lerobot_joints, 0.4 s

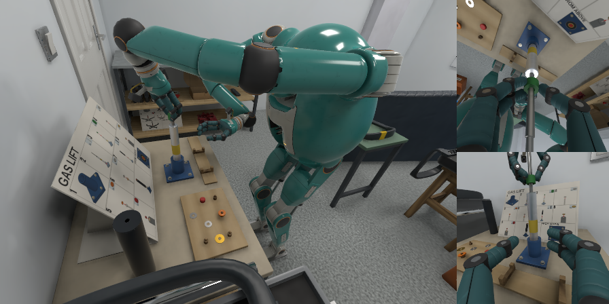R joints 73 38 -119 125 -52 -103 -154, 402 -52 128, 94 35 2, 35 -94 -1, 45, tips 0 -31 145, 12 31 147, -12 31 147. L joints 106 27 -71 52 -68 98 -10, 528 -8 253, -31 -19 -93, 52 -86 1, 17, tips 0 17 145, 12 -18 146, -12 -17 146. Torso joints 455. Base. Camera 583 610 559, -32 -74 -60, -94 34 7
{"right_j1.pos": 73.4, "right_j2.pos": 38.2, "right_j3.pos": -118.9, "right_j4.pos": 125.0, "right_j5.pos": -52.0, "right_j6.pos": -102.9, "right_j7.pos": -153.8, "right_grip.pos": 36, "right_thumb_x.pos": 0.0, "right_thumb_y.pos": -31.4, "right_thumb_z.pos": 144.9, "right_index_x.pos": 11.5, "right_index_y.pos": 30.9, "right_index_z.pos": 146.7, "right_middle_x.pos": -11.5, "right_middle_y.pos": 30.8, "right_middle_z.pos": 146.8, "left_j1.pos": 106.1, "left_j2.pos": 27.3, "left_j3.pos": -70.9, "left_j4.pos": 52.0, "left_j5.pos": -68.1, "left_j6.pos": 97.9, "left_j7.pos": -9.7, "left_grip.pos": 14, "left_thumb_x.pos": 0.0, "left_thumb_y.pos": 16.9, "left_thumb_z.pos": 145.1, "left_index_x.pos": 11.5, "left_index_y.pos": -17.5, "left_index_z.pos": 146.5, "left_middle_x.pos": -11.5, "left_middle_y.pos": -17.4, "left_middle_z.pos": 146.3, "t1.pos": 455.4, "forward.pos": 0.0, "left.pos": 0.0, "turn_left.pos": 0.0}

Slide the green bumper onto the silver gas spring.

{"right_j1.pos": 73.4, "right_j2.pos": 38.2, "right_j3.pos": -118.9, "right_j4.pos": 125.0, "right_j5.pos": -52.0, "right_j6.pos": -102.8, "right_j7.pos": -153.8, "right_grip.pos": 36, "right_thumb_x.pos": 0.0, "right_thumb_y.pos": -31.6, "right_thumb_z.pos": 144.9, "right_index_x.pos": 11.5, "right_index_y.pos": 31.0, "right_index_z.pos": 146.6, "right_middle_x.pos": -11.5, "right_middle_y.pos": 30.9, "right_middle_z.pos": 146.7, "left_j1.pos": 104.3, "left_j2.pos": 27.1, "left_j3.pos": -71.5, "left_j4.pos": 52.7, "left_j5.pos": -69.0, "left_j6.pos": 96.0, "left_j7.pos": -10.0, "left_grip.pos": 2, "left_thumb_x.pos": 0.0, "left_thumb_y.pos": 12.1, "left_thumb_z.pos": 144.3, "left_index_x.pos": 11.5, "left_index_y.pos": -14.2, "left_index_z.pos": 145.6, "left_middle_x.pos": -11.5, "left_middle_y.pos": -13.6, "left_middle_z.pos": 145.1, "t1.pos": 455.5, "forward.pos": 0.0, "left.pos": 0.0, "turn_left.pos": 0.0}
